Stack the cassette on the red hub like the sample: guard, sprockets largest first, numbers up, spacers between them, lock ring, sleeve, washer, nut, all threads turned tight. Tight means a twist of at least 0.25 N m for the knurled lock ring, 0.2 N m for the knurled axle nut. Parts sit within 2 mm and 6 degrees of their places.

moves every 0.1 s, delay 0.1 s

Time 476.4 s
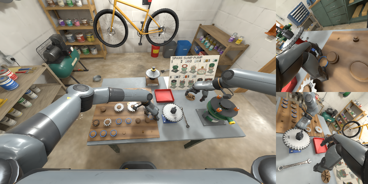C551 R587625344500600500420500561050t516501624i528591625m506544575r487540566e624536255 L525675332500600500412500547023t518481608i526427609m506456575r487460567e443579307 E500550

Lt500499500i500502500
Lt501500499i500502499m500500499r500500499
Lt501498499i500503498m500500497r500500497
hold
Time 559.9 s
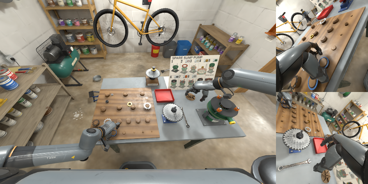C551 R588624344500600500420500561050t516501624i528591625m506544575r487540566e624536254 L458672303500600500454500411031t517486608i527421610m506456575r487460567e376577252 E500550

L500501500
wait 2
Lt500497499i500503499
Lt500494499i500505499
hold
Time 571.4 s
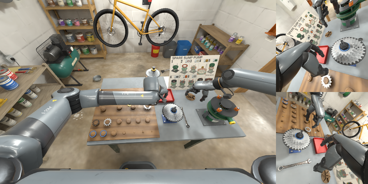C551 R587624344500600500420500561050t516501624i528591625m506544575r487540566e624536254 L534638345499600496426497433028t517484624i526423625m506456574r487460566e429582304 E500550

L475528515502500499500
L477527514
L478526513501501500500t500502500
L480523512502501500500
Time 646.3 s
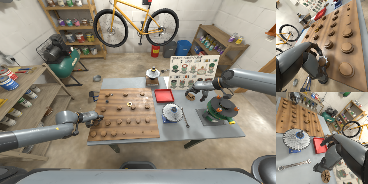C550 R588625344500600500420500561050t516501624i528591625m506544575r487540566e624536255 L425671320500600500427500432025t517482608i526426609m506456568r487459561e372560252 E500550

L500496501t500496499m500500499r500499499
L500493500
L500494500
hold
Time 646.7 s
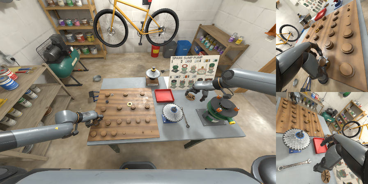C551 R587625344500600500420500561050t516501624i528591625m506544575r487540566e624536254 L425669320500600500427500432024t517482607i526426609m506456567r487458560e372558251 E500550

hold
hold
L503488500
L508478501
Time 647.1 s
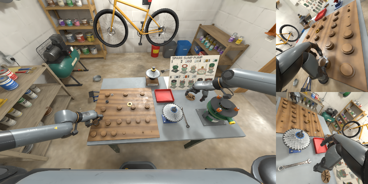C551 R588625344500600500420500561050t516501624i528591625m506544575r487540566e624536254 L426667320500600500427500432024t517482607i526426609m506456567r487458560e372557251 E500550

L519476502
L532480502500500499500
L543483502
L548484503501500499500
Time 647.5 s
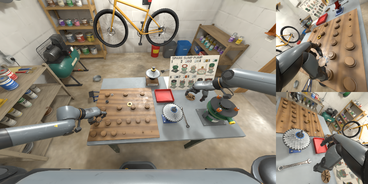C550 R587625344500600500420500561050t516501624i528591625m506544575r487540566e624536255 L439657321501600500427500432024t517482607i526426609m506456567r487458560e372557251 E500550

L550484504
L551484504501500499500
L552483504501500499500e510526519
L552484504501500499500e513528522
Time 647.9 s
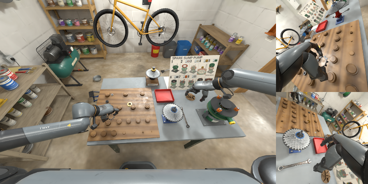C551 R588625344500600500420500561050t516501624i528591625m506544575r487540566e624536254 L461650322502600501427502432024t517482607i526426609m506456567r487458560e375568257 E500550

L551484504501500499500e516529523
L550484504501500499500e520529525
L550484503501500499500e524529527
L551484503501500499500e528528529
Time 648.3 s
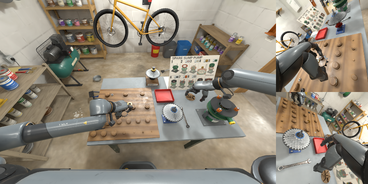C551 R588625344500600500420500561050t516501624i528591625m506544575r487540566e624536254 L483643324503600502427504432024t517482607i526426609m506456567r487458560e384581268 E500550

L551484503501500499500e532525530
L551484504501500499500e536522530
L551484504501500499500e539518530
L551484503501500499500e541515529
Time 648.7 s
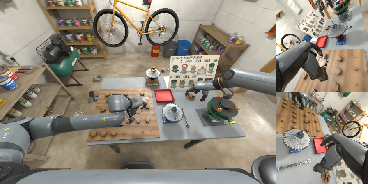C551 R588624344500600500420500561050t516501624i528591625m506544575r487540566e624536254 L506636325504600503427505432024t517482607i526426609m506456567r487458560e399591281 E500550

L551484503501500499500e543512527
L552485504501500498500e546508525
L551487504e547505522
L552490503501500499500e548503519
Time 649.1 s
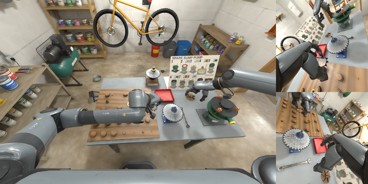C551 R588624344500600500420500561050t516501624i528591625m506544575r487540566e624536254 L529630327505600504427507432024t517482607i526426609m506456567r487458560e419595292 E500550

L552494503502500499500e549502515
L552497503502500498500e548500511
L546500503
L537504503502500498500
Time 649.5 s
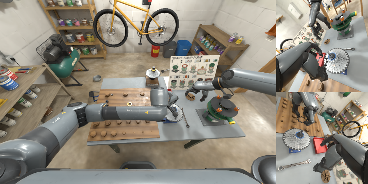C551 R587625344500600500420500561050t516501624i528591625m506544575r487540566e623536254 L551629328506600506427508432024t517482607i526426609m506456567r487458560e440595298 E500550

L524511502
L512517501
L503521501
L499521500
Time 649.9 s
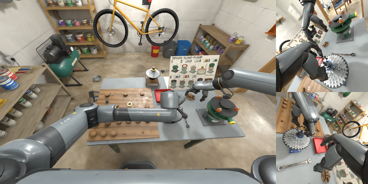C551 R587625344500600500420500561050t516501624i528591625m506544575r487540566e624536254 L558635329507599507427510432024t517482607i526426609m506456567r487458560e447597296 E500550

L499513500
L500504500
hold
hold
L499502500498500498500
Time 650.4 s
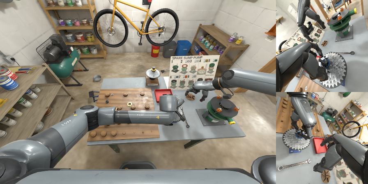C551 R587625344500600500420500561050t516501624i528591625m506544575r487540566e624536254 L558639329508599507427510432024t517482607i526426609m506456567r487458560e447598295 E500550

L498505500497501496500
L498506500497502495500
L498506500497501495500
L499505500498501496500
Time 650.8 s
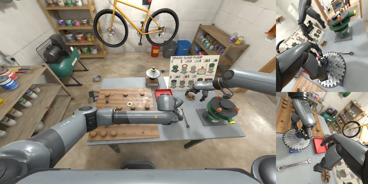C551 R587625344500600500420500561050t516501624i528591625m506544575r487540566e624536254 L558641329513599503427512433024t517482607i526426609m506456567r487458560e444600294 E500550

L500504500
L500503500
L500502500
L501501501
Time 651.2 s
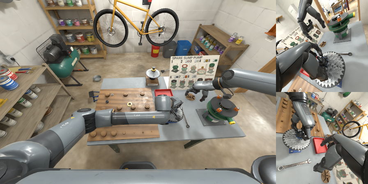C551 R587625344500600500420500561050t516501624i528591625m506544575r487540566e624536254 L558642329516599502427513433024t517482607i526426609m506456567r487458560e443600293 E500550

L502500501
L501500501499500501500
L501501501498500502500
L501501500497500503500
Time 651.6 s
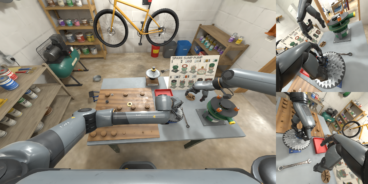C550 R588625344500600500420500561050t516501624i528591625m506544575r487540566e624536255 L558642329515599501427511433024t517482607i526426609m506456567r487458560e445600294 E500550

L500501500497500503500
L500501500497500503500
L500501500497500504500
L499501501498500503500
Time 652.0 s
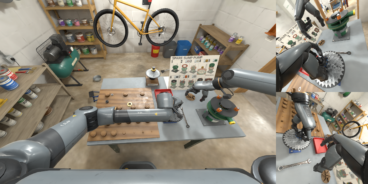C551 R587625344500600500420500561050t516501624i528591625m506544575r487540566e624536254 L558643329510599496426505433024t517482607i526426609m506456567r487458560e447598295 E500550

hold
L500500500499500500500
L500500499
Le500497503
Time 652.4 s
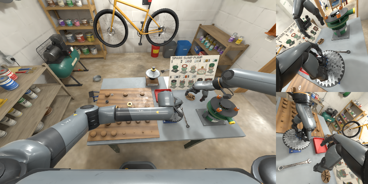C550 R587625344500600500420500561050t516501624i528591625m506544575r487540566e624536255 L558643329508599494426502432024t517482607i526426609m506456567r487458560e447597296 E500550

L500500500
hold
hold
Lt501498500
Lt500501502i500500501m500500503r500501503
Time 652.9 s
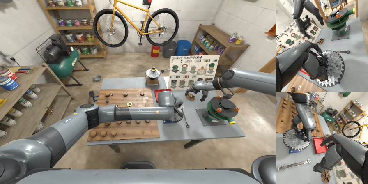C551 R587625344500600500420500561050t516501624i528591625m506544575r487540566e624536254 L558643329508599494426502433024t517482607i526426609m506456567r487458560e447596296 E500550

Lt500505503i500495503m500500506r500501505
Lt500506503i501494503m500500507r500501505
Lt500505502i500493502m500500505r500501504
hold
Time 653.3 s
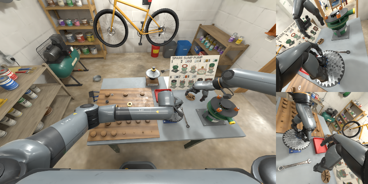C551 R588625344500600500420500561050t516501624i528591625m506544575r487540566e624536254 L558643329508599494426502433031t517486610i527421612m506456574r487460565e447596296 E500550

Li500499500r500500501
hold
Li500501500
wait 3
L500494500
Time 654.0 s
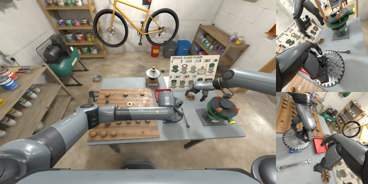C551 R587625344500600500420500561050t516501624i528591625m506544575r487540566e624536254 L558643329508599494426502433034t517488611i527419612m506456575r487460567e447596296 E500550

L500485500
L500477500
L499473500
L500472499
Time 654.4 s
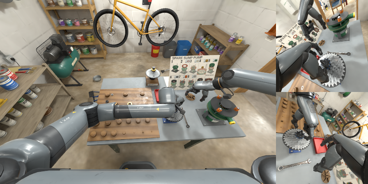C551 R587625344500600500420500561050t516501624i528591625m506544575r487540566e624536254 L558634329508599494426502433034t517488611i527419612m506456575r487460567e447594298 E500550

L500475499
L500482500
L500492500
hold
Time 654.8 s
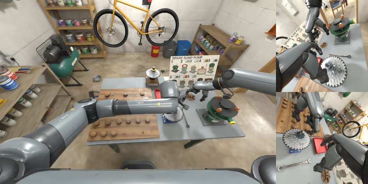C551 R587625344500600500420500561050t516501624i528591625m506544575r487540566e624536254 L558626329508599494426502433034t517488611i527419612m506456575r487460567e447592300 E500550

hold
L489500504500498501500t500499500i500501500
L476500509500497501500t501495499i500505499m500500499r500500499
L465503514501497501500t500499500i500502500m500501500r500500501
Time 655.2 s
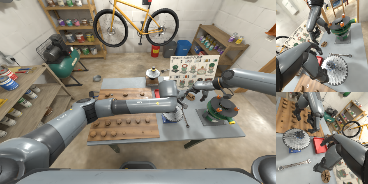C551 R587625344500600500420500561050t516501624i528591625m506544575r487540566e623536254 L553626331508600494428502431032t517487611i527421612m506456575r487460566e443592300 E500550

L458508517501496501500t500495499i499505499m500500498r500500499e466501496
L455514518500495501500t500492499i499508498m500500497r500500497e465502494
L456519518500494502500t500490498i499509497m500500497r500500497e467504490
L457524517501494502500t500503498i500496498m500500502r500500501e470505488
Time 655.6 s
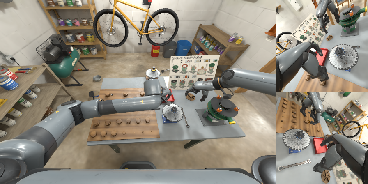C551 R588624344500600500420500561050t516501624i528591625m506544575r487540566e624536254 L535632339506600496433501426019t517479609i526429610m506456572r487460564e428593297 E500550

L458526517501494502500
L459527516500494502500
L458527517501494502500r500500501
L458527517501494501500
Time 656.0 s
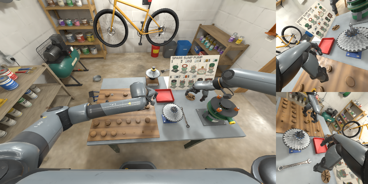C551 R587624344500600500420500561050t516501624i528591625m506544575r487540566e624536254 L516644346504600498440500420029t517485608i527422609m506456575r487460566e417595291 E500550

L459526516501494501500
L458527517500494502500
L458527517500494502500e484499489
L459526516501494502500e486499490
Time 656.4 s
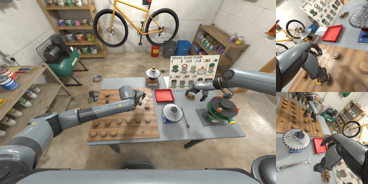C551 R587624344500600500420500561050t516501624i528591625m506544575r487540566e624536254 L498655354502600498448499415030t517485608i527422609m506456575r487460567e408596285 E500550

L462524515501494501500e489500490
L469520513501495501500
L476515510501497501500
L487509505
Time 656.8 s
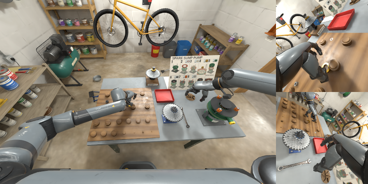C551 R588625344500600500420500561050t516501624i528591625m506544575r487540566e624536254 L484665360500600499454500411030t517485608i527422609m506456575r487460567e405596281 E500550

hold
hold
hold
L500500499500499500500
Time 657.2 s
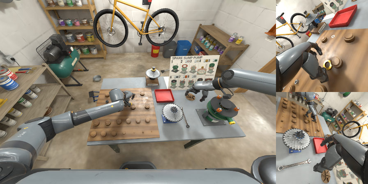C551 R587625344500600500420500561050t516501624i528591625m506544575r487540566e624536254 L483665360500600500454500411030t517485608i527422609m506456575r487460567e405596281 E500550

L500501499
L500508500
L500515500
L500517499
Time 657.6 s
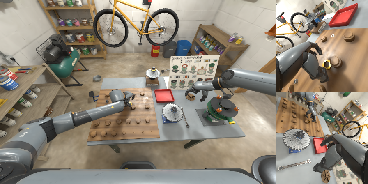C551 R588625344500600500420500561050t516501624i528591625m506544575r487540566e624536254 L483669360500600500455500411030t517485608i527422609m506456575r487460567e406598281 E500550

L500515499
L500512500
L500509500
L499508500
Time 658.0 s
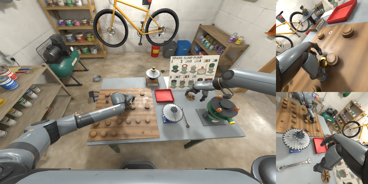C551 R588625344500600500420500561050t516501624i528591625m506544575r487540566e624536254 L483674360500600500455500411030t517485608i527422609m506456575r487460567e408600280 E500550

L499508500
L500505500
hold
hold
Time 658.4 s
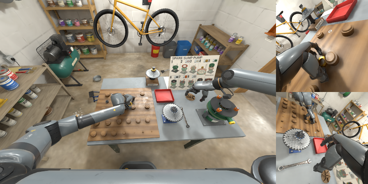C550 R588625344500600500420500561050t516501624i528591625m506544575r487540566e624536255 L483676360500600500455500411029t517485608i527422609m506456575r487460567e409601280 E500550

hold
L500502499
L500501499
hold
Li500500501
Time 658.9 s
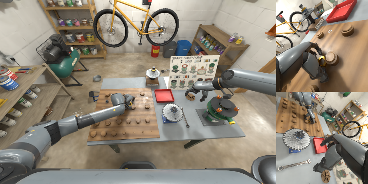C550 R587625344500600500420500561050t516501624i528591625m506544575r487540566e624536255 L483676360500600500455500411029t517485608i527422609m506456575r487460567e408601280 E500550

hold
L500501499
Lt500497500i500503500
L500501499t500495500i499505500
hold
Lt500496500i499505500
Lt500497500i499505500
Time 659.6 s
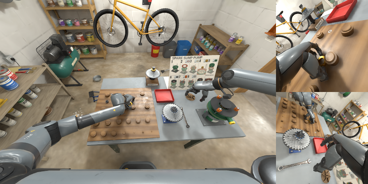C551 R587625344500600500420500561050t516501624i528591625m506544575r487540566e624536254 L483676360500600500455500411023t517481608i526426609m506456575r487460567e408601279 E500550

Li500502500
Lt500499499i500502499m500500499
Lt501496499i500505498m500500497r500500497
Lt501493498i500508497
Lt501494499i500506498m500500497r500500497
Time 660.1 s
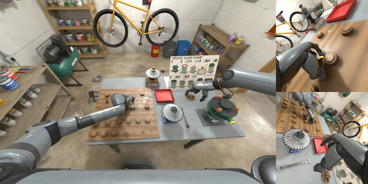C551 R587625344500600500420500561050t516501624i528591625m506544575r487540566e624536254 L483676360500600500455500411021t517480607i526429608m506456573r487460565e408601279 E500550

Lt501495499i500505499m500500497r500500497
Lt501497500i500504500m500500497r500500497
Lm500500497r500500497
L500499500t500497499i500504499m500500497r500500497
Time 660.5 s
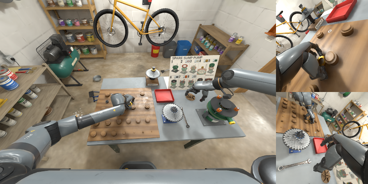C550 R588625344500600500420500561050t516501624i528591625m506544575r487540566e624536255 L483676360500600500455500411020t517479608i526429609m506456569r487460561e408601279 E500550

L500497500m500500497
L500493500
L500488500m500500497r500499499
L501485500
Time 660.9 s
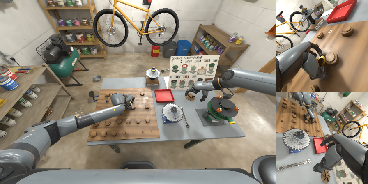C551 R587625344500600500420500561050t516501624i528591625m506544575r487540566e624536254 L483674359500600500455500411020t517479607i526429609m506456566r487460559e407600279 E500550

L505480498e494491505
L511476496500501500500m500499500r500499499
L521474492
L531473487500501501500
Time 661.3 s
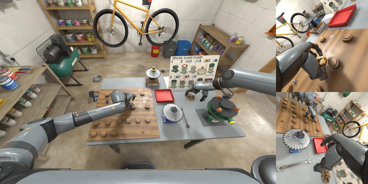C551 R588625344500600500420500561050t516501624i528591625m506544575r487540566e624536254 L486664358500600500454500411020t517479607i526429609m506455564r487458558e406597282 E500550

L538472485
L541471484500502500500
L541471484t501496499i500506498m500500499r500499499
L540471484499501500500t501495499i500507498e521498515
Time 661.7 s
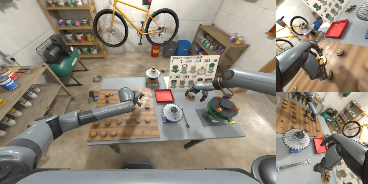C551 R587625344500600500420500561050t516501624i528591625m506544575r487540566e624536254 L503652352500600500452500412021t517479607i526429609m506455565r487458557e413598286 E500550

L540471483499501500500t501496499i500506498e523497516
L541471484500502500500t501495499e526498515
L541472483500502500500t501496499e529498514
L541473483t501497499i500505498e531497514
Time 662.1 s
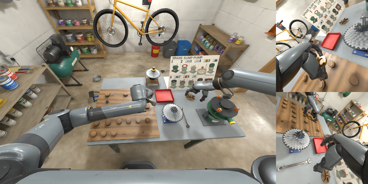C551 R588625344500600500420500561050t516501624i528591625m506544575r487540566e624536254 L521639344500600500450500413020t517479607i526429609m506455564r486457557e425597292 E500550

L543476483500502500500
L545481483
L547487482500502500500
L546494481
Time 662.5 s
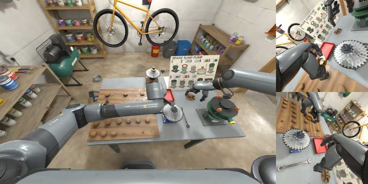C551 R588624344500600500420500561050t516501624i528591625m506544575r487540566e624536254 L540630337500600500448499414020t517479607i526429609m506455564r486457557e441596297 E500550

L540500483
L533504487500501499500e528497500
L521511492e517498499
L510517495t501496499
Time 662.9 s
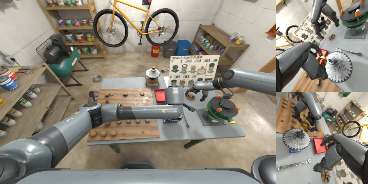C550 R587624344500600500420500561050t516501624i528591625m506544575r487540566e623536254 L556630330500600499447499415020t517479607i526429609m506455564r486457557e454595297 E500550

L503520498t501497499
L500519500
L500512500
Lt500497499
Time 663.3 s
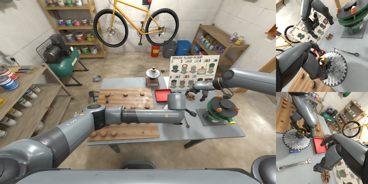C551 R588625344500600500420500561050t516501624i528591625m506544575r487540566e624536254 L558639329500600499447499415021t517479608i526429609m506455564r486457557e455597295 E500550

hold
hold
L499501499
L499503498
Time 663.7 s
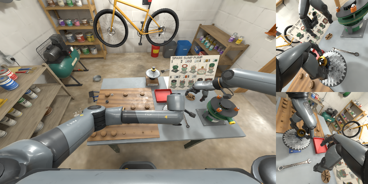C551 R587625344500600500420500561050t516501624i528591625m506544575r487540566e624536254 L558639329500600499447500415020t517479607i526429609m506455564r486457557e454597295 E500550

L500504499
L500503500
hold
L500501500
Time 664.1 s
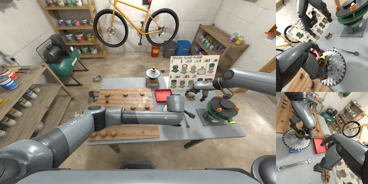C551 R587625344500600500420500561050t516501624i528591625m506544575r487540566e624536254 L558640329500600499447500415020t517479607i526429609m506455564r486457557e454598294 E500550

hold
hold
L500500499
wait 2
L499501500
